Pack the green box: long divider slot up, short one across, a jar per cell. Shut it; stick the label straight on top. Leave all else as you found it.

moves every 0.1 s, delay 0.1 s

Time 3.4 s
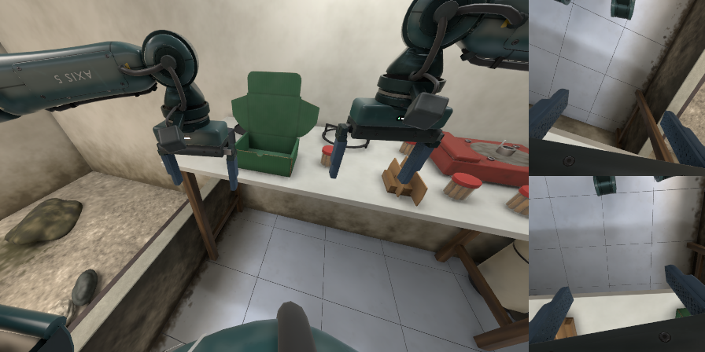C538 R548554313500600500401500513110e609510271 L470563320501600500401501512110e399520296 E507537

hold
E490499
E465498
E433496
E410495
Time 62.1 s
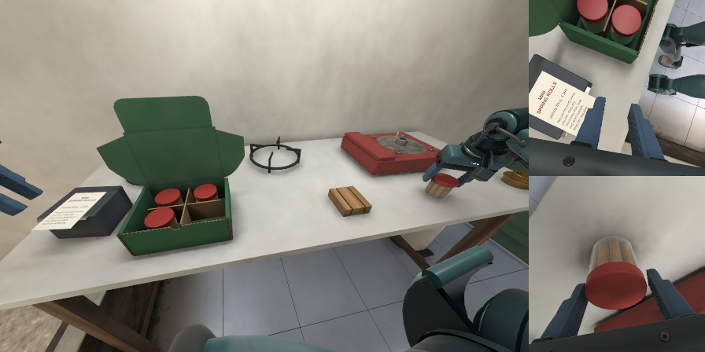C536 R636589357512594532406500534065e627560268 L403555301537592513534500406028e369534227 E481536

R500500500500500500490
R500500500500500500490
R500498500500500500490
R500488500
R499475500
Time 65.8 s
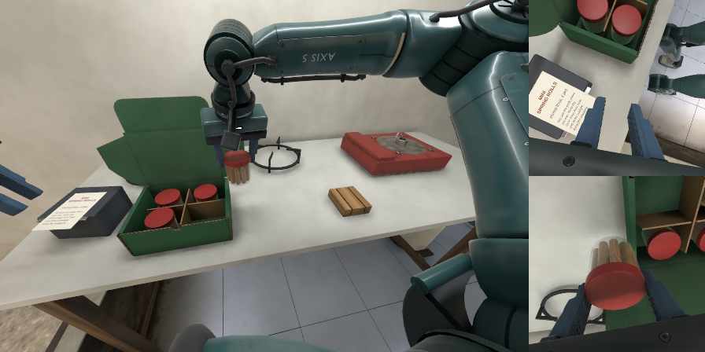C536 R482558337490594532405500470059e562504315 L403555301537592513534500406028e369534227 E481536

R485499498
hold
hold
hold
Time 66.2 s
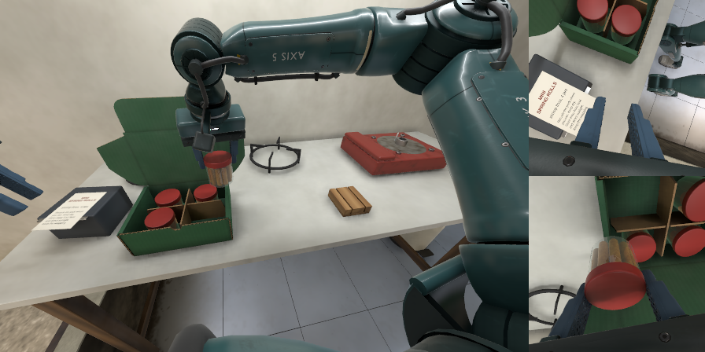C536 R474557336488594532406500467059e555504316 L403555301537592513534500406028e369534227 E481536

B499501499
B497506495
R500500500 B494514490
B491521485
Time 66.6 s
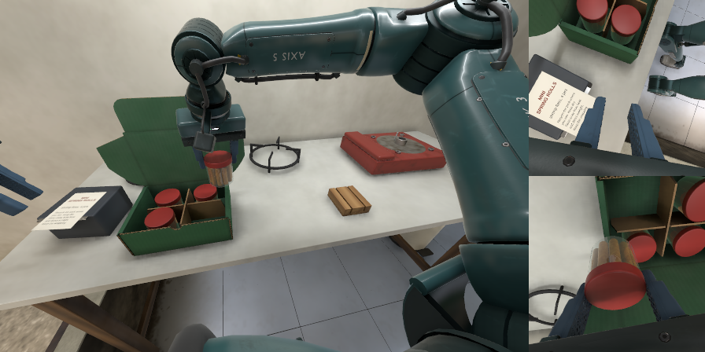C536 R474558336488594532406500467059e555504316 L403555301537592513534500406028e369534226 E481536

B489527481
B487531478
B486534476
B486535476
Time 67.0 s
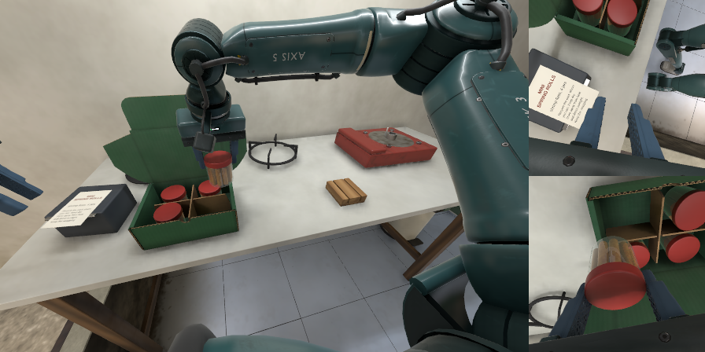C536 R474558337488594532406500467059e555504316 L403555301537592513534499406028e369534227 E481536

B486534476
B487531478
B489527480
B491521485
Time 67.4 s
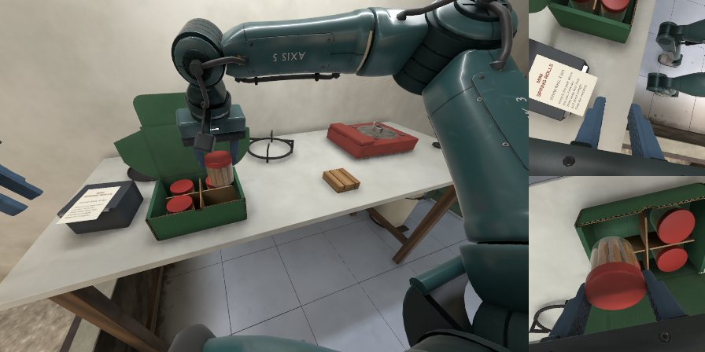C536 R474558337488594532406500467059e555504316 L403555301537592513534500406028e369534227 E481536

B494515489
B497508494
hold
hold
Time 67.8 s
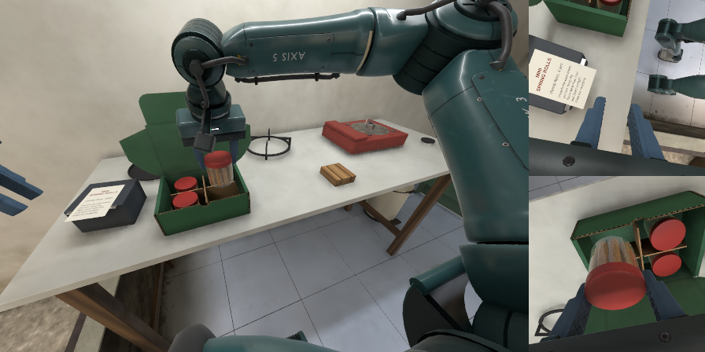C536 R474558337489594532406500467059e555504316 L403555301537592513534500406028e369534227 E481536

hold
hold
R499501501
R498509506
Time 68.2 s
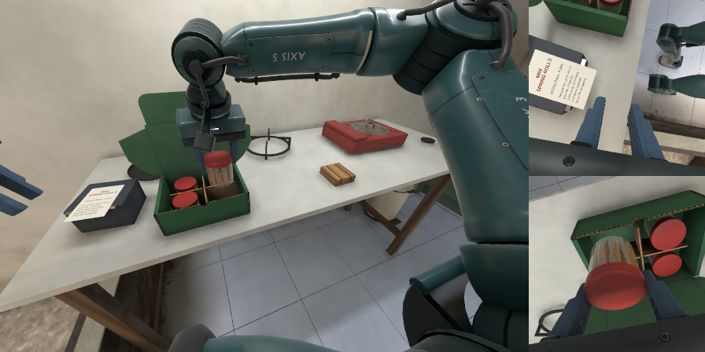C536 R474558337488594532406500467059e555504316 L403555301537592513534500406028e369534227 E481536

R495518511500499500500
R494525515
R494528514500498500500
R496529509
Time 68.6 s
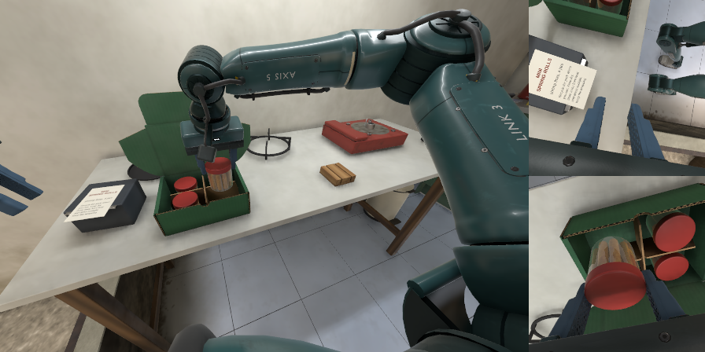C536 R472566341488594532406500466059e553508318 L403555301537592513534500406028e369534227 E481536

R498530503
R500532500
R500533500
R500529500e496509504
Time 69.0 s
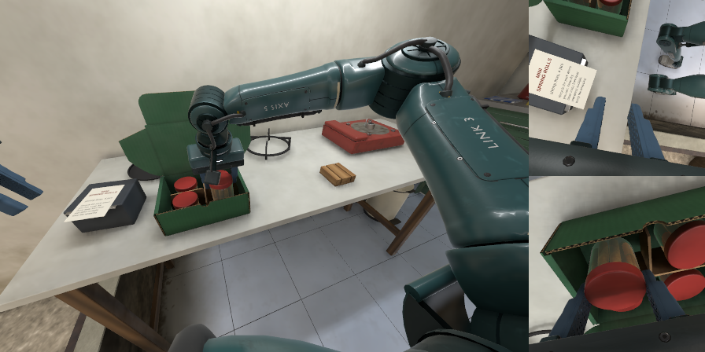C536 R472579343488594532406500465059e552514321 L403555301537592513534500406028e369534227 E481536

R500521500
R500511499
hold
hold
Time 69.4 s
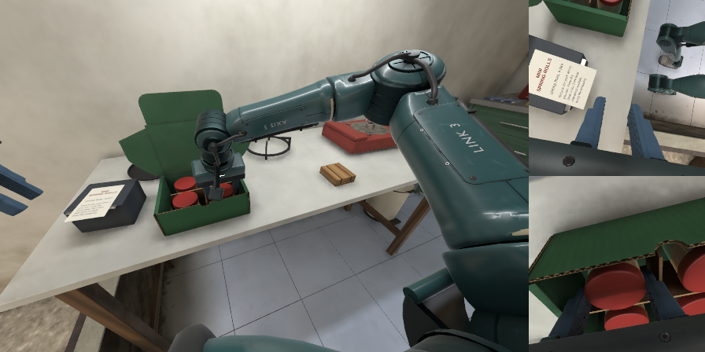C536 R472587343488594532406500465059e550517323 L403555301537592513534500406028e369534227 E481536

R500499500
hold
hold
hold
R500499501
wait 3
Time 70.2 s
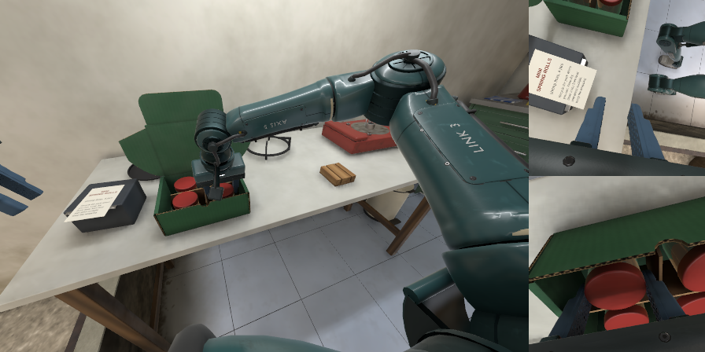C536 R472586343488594532406500465059e550517323 L403555301537592513534500406028e369534227 E481536

R500500500500500500510 L507496509
R500498499500500500508 L514491518
R500486499 L521486528
R501472498500501500500 L525484534500499500500
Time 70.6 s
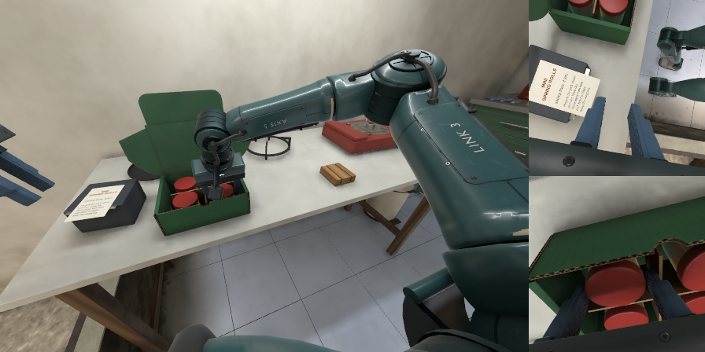C536 R472586343488594532406500465067e550517322 L407552306537592513534499406028e370533231 E481536

R503458496499503500500 L527483539501499500500
R508451493497506501500 L525484541
R515452492493514503500 L515488544
R522460492489522505500e520485490 L503494546500499501500
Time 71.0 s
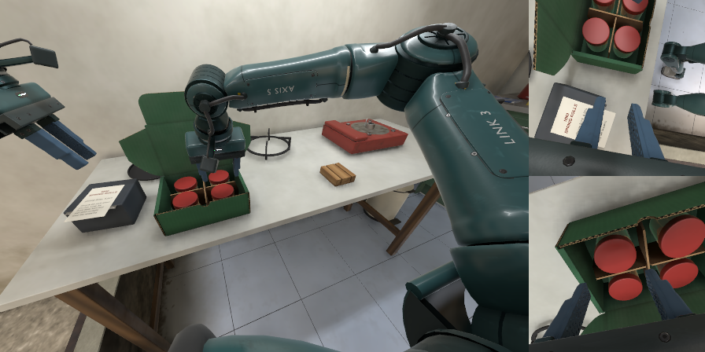C536 R474568341489595530404498471067e553510320 L417545323537592513534500406028e378528248 E481536

R524469496486527506500e521489492 L492500547
R523475500485529507500 L486503546
R520482506485530507500 L486504537501500500500
R518487510485529506500 L489504526
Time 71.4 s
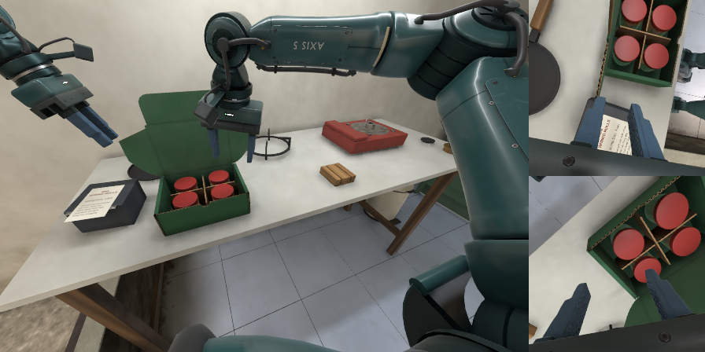C536 R484555340488598514402486513067e562506317 L414545342537592513535499406028e391524264 E481536

R517489513485528506500 L493502514
R516490514486528506500
R516490515486529506500
R516489515485529507500e513503498
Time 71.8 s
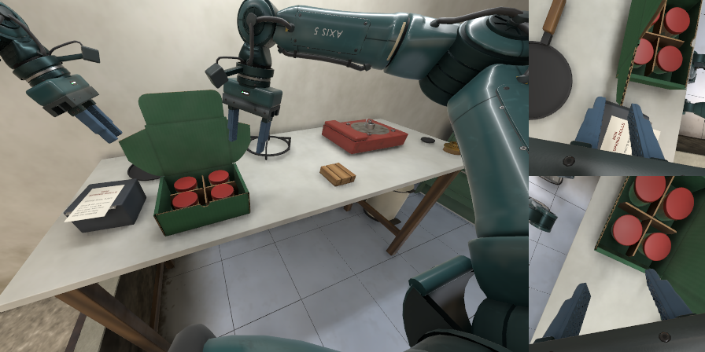C536 R491550345482598499418485555067e568508317 L412546347537592513535500406028e398524270 E481536

R515489515485529507500
R514489517486529506500
R510491526487527506500
R504493536489523505500
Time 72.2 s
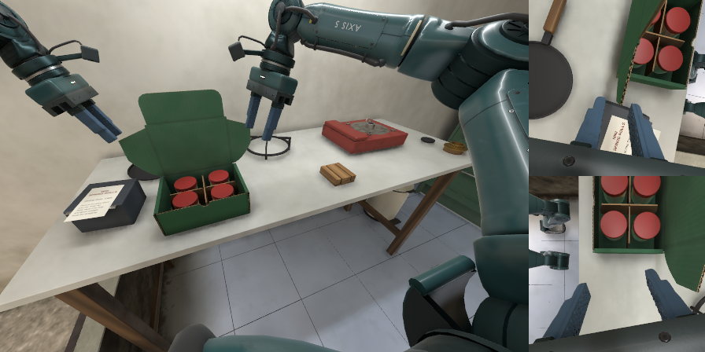C536 R497545352470595489450494586067e573510316 L412546347537592514535500406028e398524270 E481536

R493498543493513503500
R485502547497505501500
R483505541
R486504532
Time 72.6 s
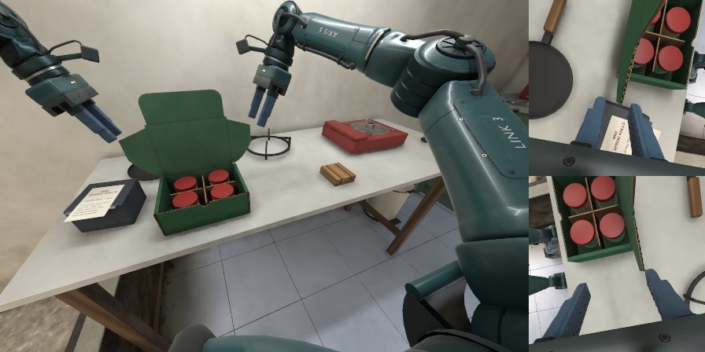C536 R494545371464592485466501594067e561513321 L412546347537592514535500406028e398524270 E481536

R492502518
R497501507
hold
hold
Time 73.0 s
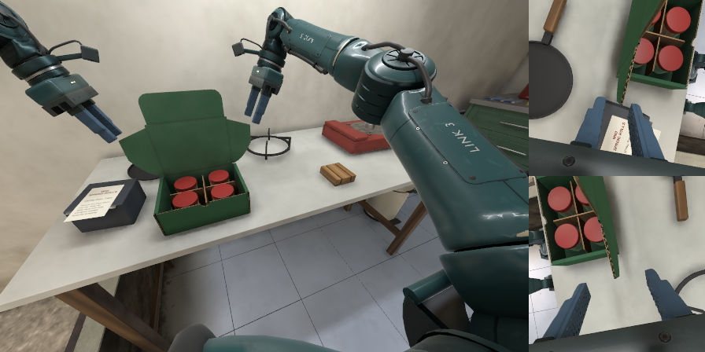C536 R492546377464592486465501594067e547516322 L412546347537592514535500406028e398524270 E481536

R497510498501500501462 L504509498
R495521496 L507517497
R494526496500500500500 L508520499
R493521497 L507518501
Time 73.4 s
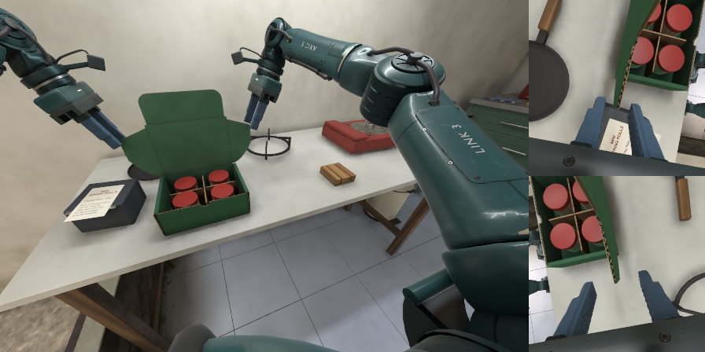C536 R490551376463592487465500594047e551518323 L414550346537592514535500406028e395526269 E481536

R495513498e502501501 L505511501
hold
L500500500
hold
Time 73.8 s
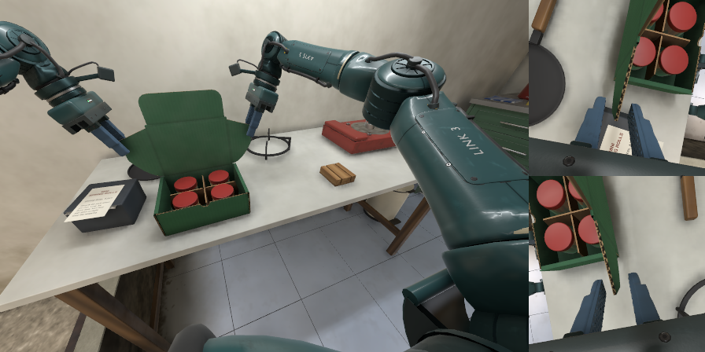C536 R489556375464592487465500594029e552519324 L416554347537592514535500406028e394528268 E481536

hold
hold
R500500500500500500472 L500499500500500500472
hold
L500500500
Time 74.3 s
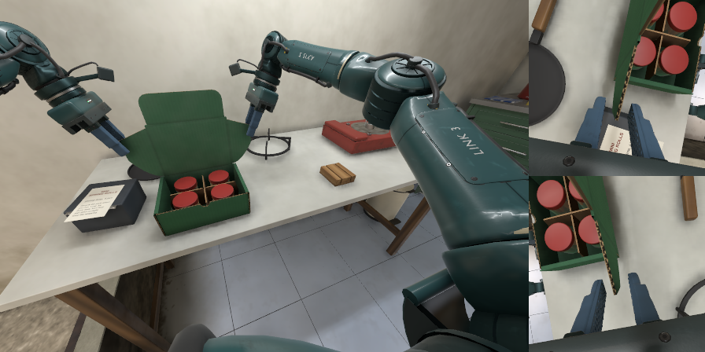C536 R489556375463592487465500594023e552519323 L415554347537592514535500406028e394528268 E481536

hold
hold
hold
hold
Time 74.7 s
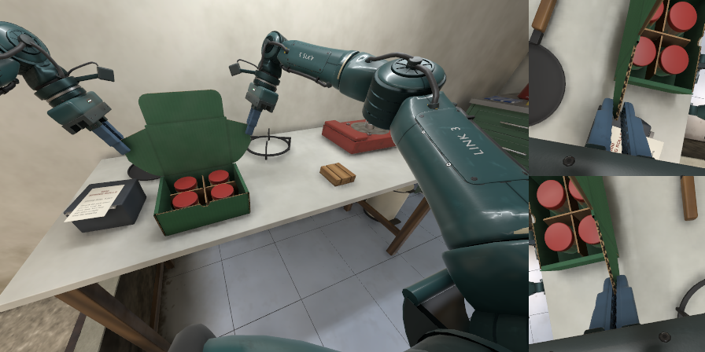C536 R489556375464592486465500594003e552519323 L415554347537592514535500406007e394528268 E481536

hold
R500500499500503500500 L501500499500497500500
R501500496500509500500 L502500496500491500500
R502500493500516500500 L504500493500484500500e484498482
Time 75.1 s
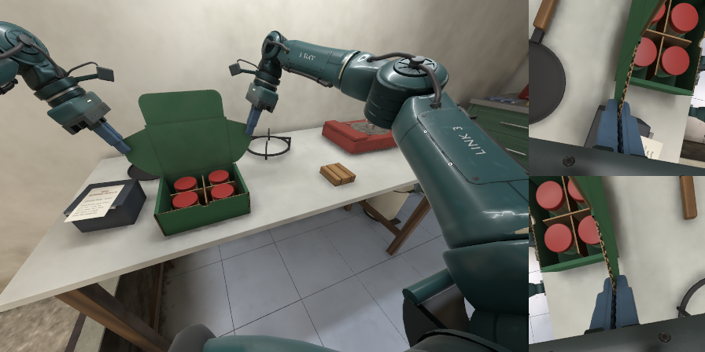C536 R489556375463592488468500595002e553519323 L415554346536592515538500408002e393528268 E481536

R502500489500522500500 L506500490500479500500e482496479
R501500487500525500500 L508500489500475500500
R500501487499527500500 L509500489500473500500
R499501486499529499500 L511500490500472500500
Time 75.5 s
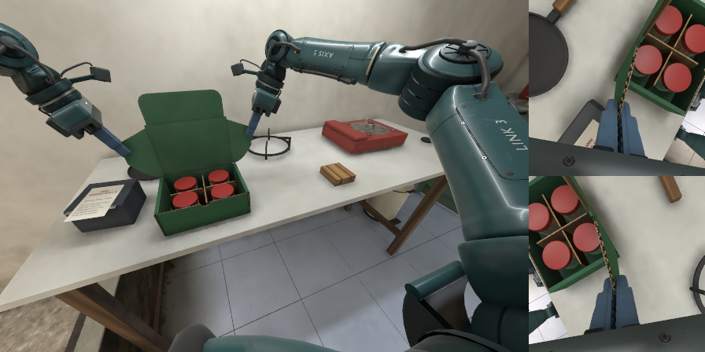C536 R490556370461592501500499600002e565515321 L418554342529592526566501425002e386527260 E481536

R498501486499529499500 L512500492500472500500
R496501487499528499500e505479487 L513500493500472500500
R495501487499529499500 L513500494500471500500
R493501488499529499500 L514500496500472500500
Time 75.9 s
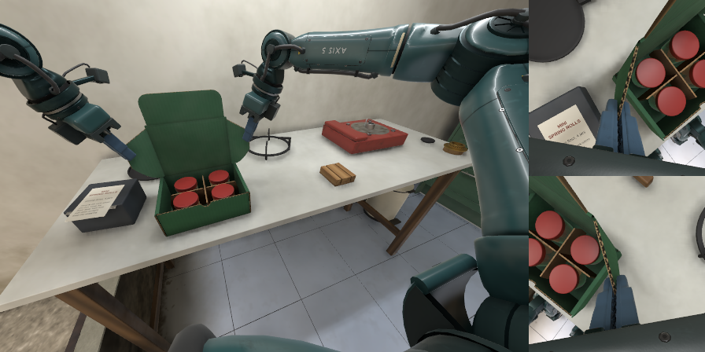C536 R488556365464592516540500591002e571508316 L423554339516592536591500458002e383525254 E481536

R492501489499529499500 L514500497500472500500
R492502489500528499500 L514501498500473500500
R492503490501527500500 L514501499501474500500
R492504490502526500500e483487492 L514502499502475501500e513485507
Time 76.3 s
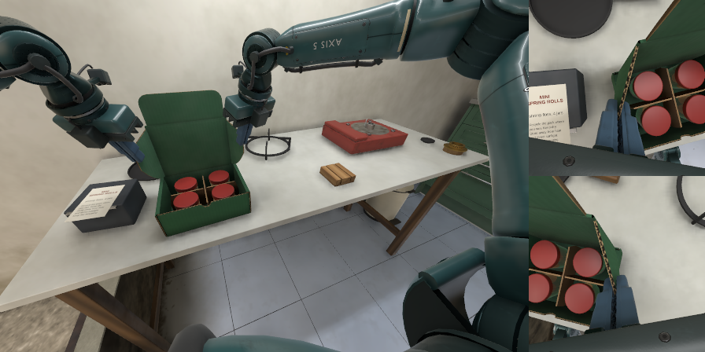C536 R485556360473591530574500567002e567499311 L428554337501592540600500498002e385520255 E481536

R492504491502524501500e483490494 L513502499503477501500
R494506492504520502500e486491493 L512504498506481501500
R496508491507516503500e492493494 L510506496508485502500
R500511490511511504500e500497497 L509508493512490503500
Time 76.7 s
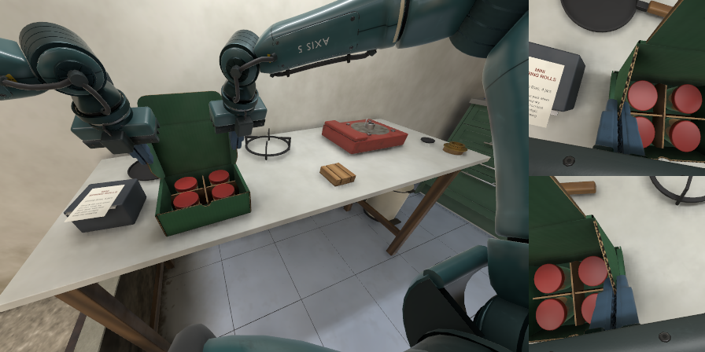C536 R482557356481588543591500541002e561493307 L434555336486588545596500529002e390515257 E481536

R503514489514507505500e507502501 L508511490515494504500
R505517489517503506500e509506505 L506514488517497506500
R506519489519502506500e505508507 L505517487519499507500
R506521489519501506500e500514513 L505519487519500507500
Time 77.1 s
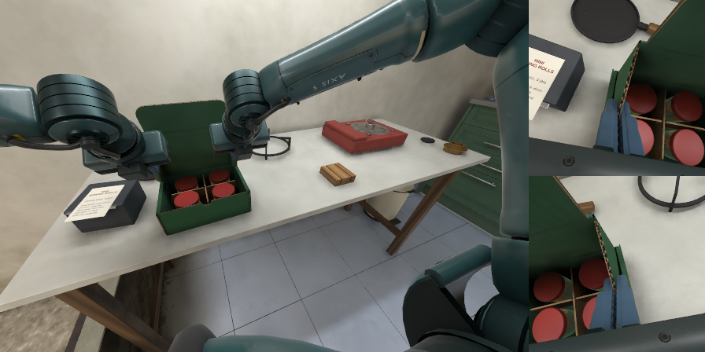C536 R482562350476573564594501534002e563493306 L436561332475573563593500537002e389514255 E481536

R505521490519501506500e493517516 L505519488519500507500
R504519493517501505500e486515515 L504517491517500506500
R503516495514501504500e483512512 L503514493514500504500
R501511497508501502500 L502509496508500502500
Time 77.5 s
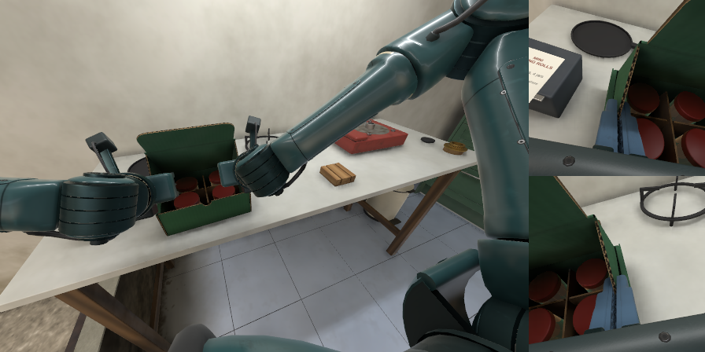C536 R484569346470550581594501534003e562499311 L438568328468550581593500537002e388517257 E481536

hold
R501503501500501499500 L501501499
hold
hold
L500501499499501499517
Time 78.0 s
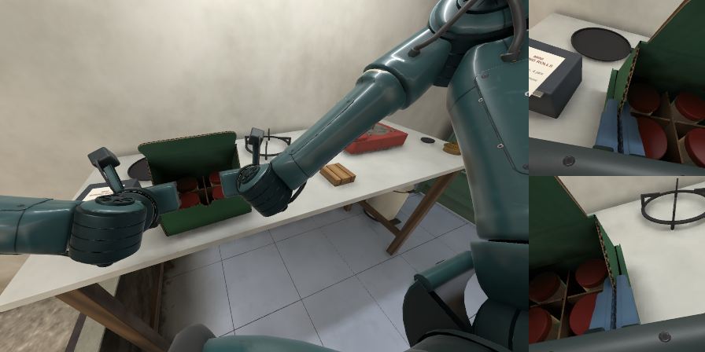C536 R484571345469545584594502534002e559501314 L438570327467544583593500537002e389519260 E481536

hold
L500500500
hold
L502497496497499499500
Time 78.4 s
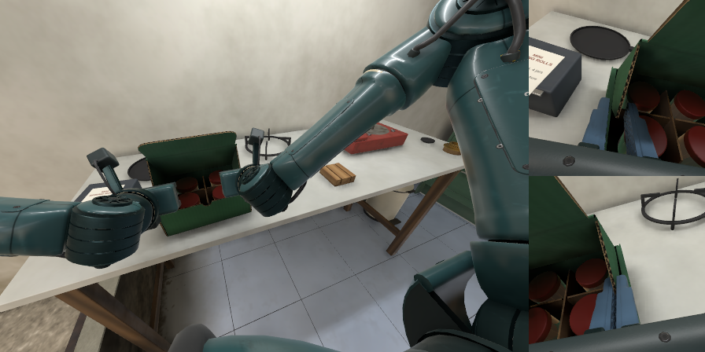C536 R484571345468545584594502534002e559501314 L439570327468545583593499536019e389519259 E481536

L506493486493498497500
L510491480490498496500
L510492481490499496500
L502493485491503499500
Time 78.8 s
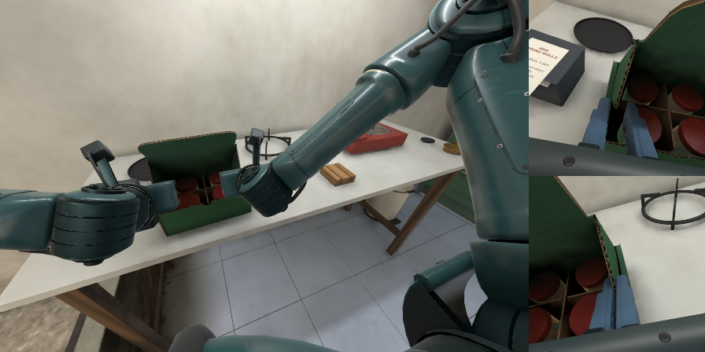C536 R484571345468545584594502534002e559501314 L441567322468553579592499538019e389517258 E481536

L488492487492510502500
R500502501 L480488490491517504500
L479480492489524506500
L486472496488527507500e479500451
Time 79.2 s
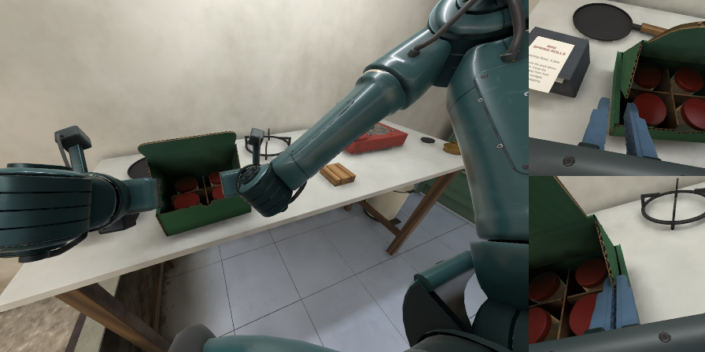C536 R484571345468545584594502534002e559501314 L438564316477563574597505526019e382516247 E481536

L495465501488528508500
L502462505488528508500
L504461506488529508500
L506463506488529508500
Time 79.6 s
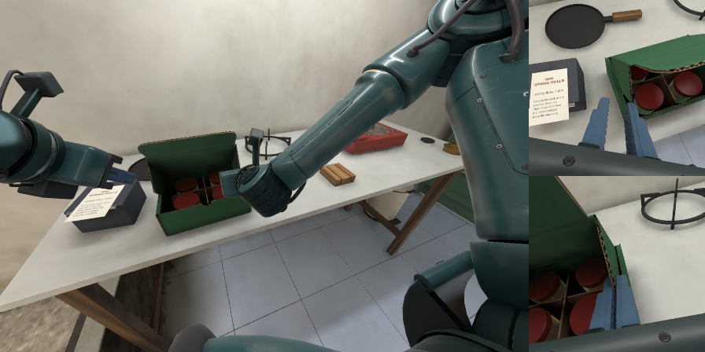C536 R484571345469545584594502534002e558501314 L435550316498574567597516484019e377515232 E481536

L511468507488529508500
L517474509487529508500
L522481510487528508500
L528486512488528508500
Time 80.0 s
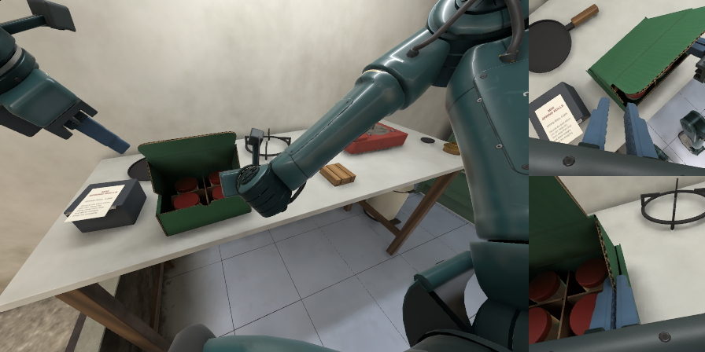C536 R484571345469545584594502534002e559501314 L439535319515585550580519443019e381510239 E481536

L533491514488528507500
L538498515489525506500e538490540
L543506516492520505500
L537513512495513504500
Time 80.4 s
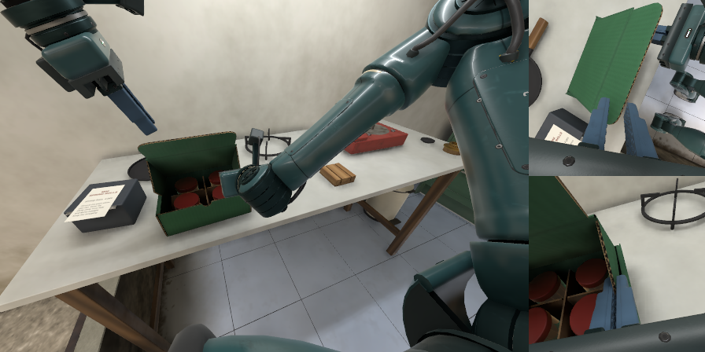C536 R484571345469545584594502534002e558501314 L453531324521594526549513414019e395506256 E481536

L526519507
L512518501501502501500
L505513497504501502500
L503511494508500503500
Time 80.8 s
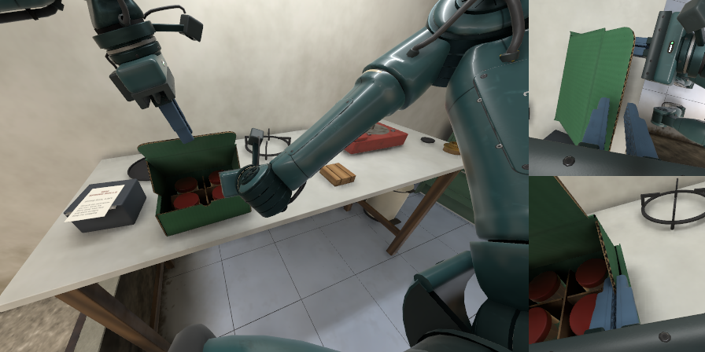C536 R484571345469545584594502534002e558501314 L465538327520596520537511408019e403506265 E481536

L503512492511500504500
L503516491513500505500
L503519492514500506500
L502522495514500505500
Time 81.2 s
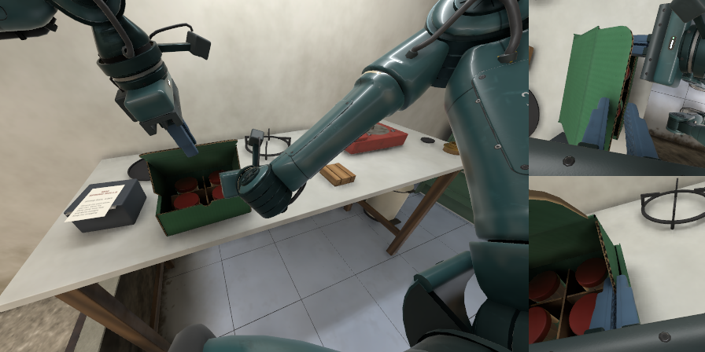C536 R484572345469545584594502534003e558501314 L466543324514593534536527411020e400505261 E481536

L500523498513500505500e495497492
L499523500511500505500
L498522503510500504500
L497521505508500503500
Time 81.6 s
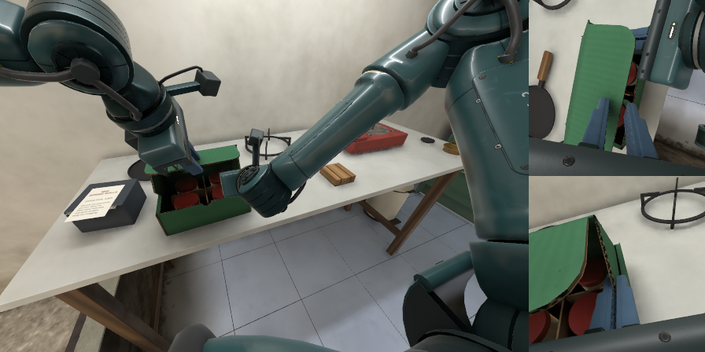C536 R484572345469545584594502534002e558501314 L467551323507585552533547418019e397504257 E481536

L497518507506500503500
L497516507505500502500
L497512507503500501500
L497508505501500501500
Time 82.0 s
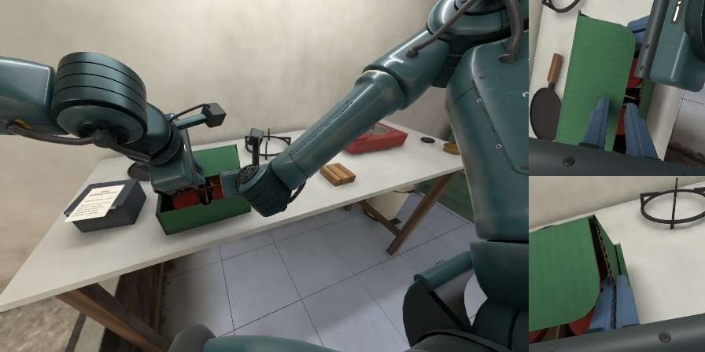C536 R484572345469545584594501534002e559501314 L466558325504579562530558424020e397506258 E481536

L499503502
L500497498
L502492495
L502489494
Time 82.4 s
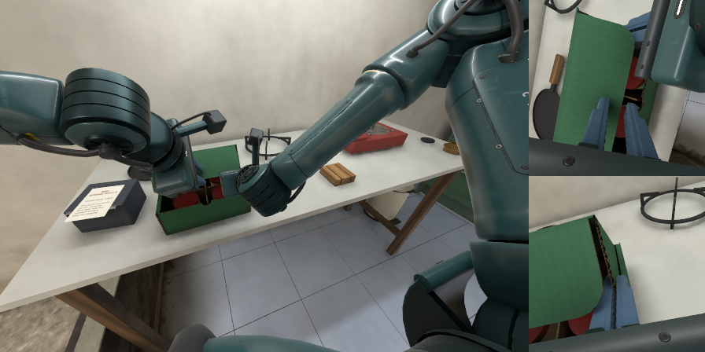C536 R484572345469545584594501534002e559501314 L466559326503578563529559425019e397506258 E481536

L502488494
L501490496
L500494498
L500497500
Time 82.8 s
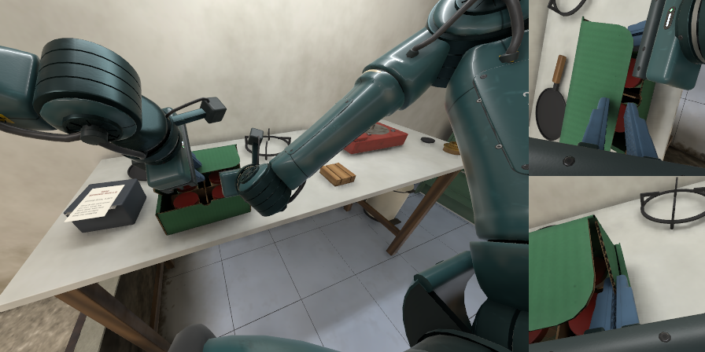C536 R484571345469545584594501534002e559501314 L467554323503578562530559425019e397504257 E481536

L500499501500499500500
hold
hold
hold
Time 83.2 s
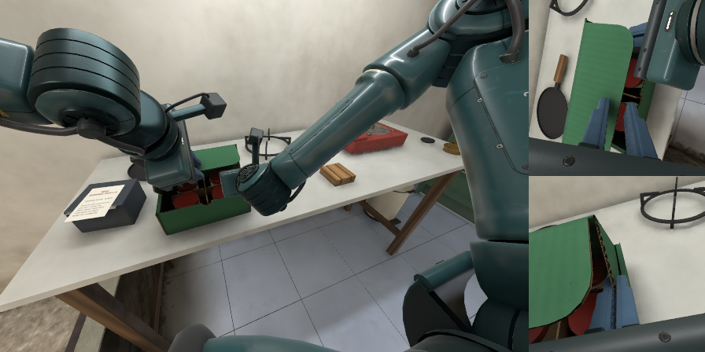C536 R484571345469545584594501534002e559501314 L467553323503578562530559425019e398503257 E481536

hold
hold
L499501501
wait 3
R501501501500501500514
hold
R500500500
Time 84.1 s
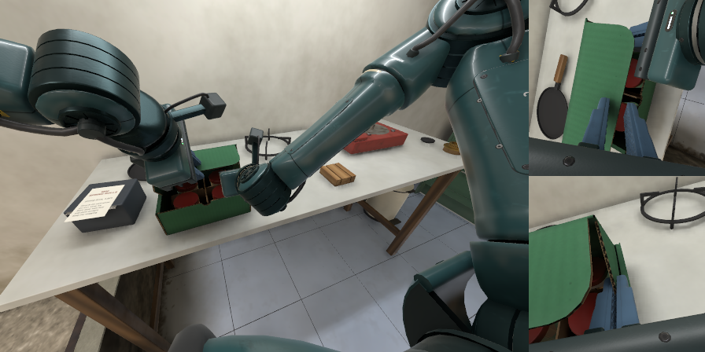C536 R484572346469545584594501534007e559501314 L467553323503578562530559425019e397504257 E481536

hold
R502497496498500498500
R506494488493500497500
R508491482490499496500e516486487
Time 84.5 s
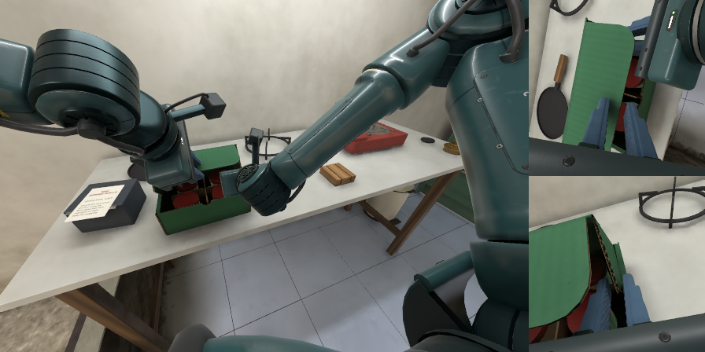C536 R485571345470547583594501533016e559501313 L466553323503578562530559425019e397504257 E481536

R507491483490499496500e515487486
R510494490492499498500e520492489
R517497501493499500500e532504495
R527498511492498501500e550519499
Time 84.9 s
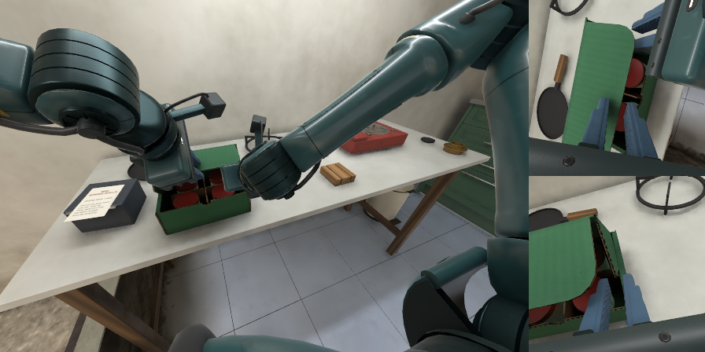C536 R488568339472559576594501534016e566496308 L466553323503578562530559425019e397504257 E481536

R535498517490497501500e565533498
R533498522487497501500e560536494
R520498527485497502500
R504498530483496502500
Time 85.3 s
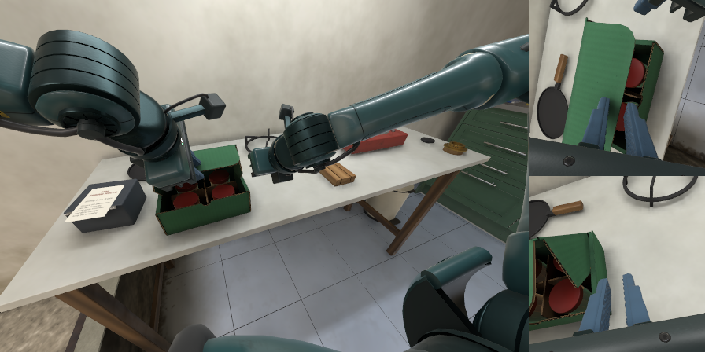C536 R501567345468568566593508537016e589507307 L466553323502578562530559425019e397504257 E481536

R492499531483495503500
R485499530483495503500
R483499530483495503500
R482498529483495503500
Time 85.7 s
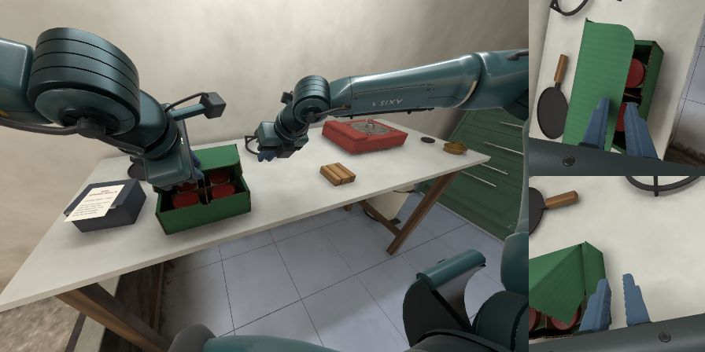C536 R499566358462581545590521539016e590512309 L466553323503578562530559425019e397503257 E481536

R482499530483495503500
R481499528483495503500
R480499527483496503500
R476500523483496503500
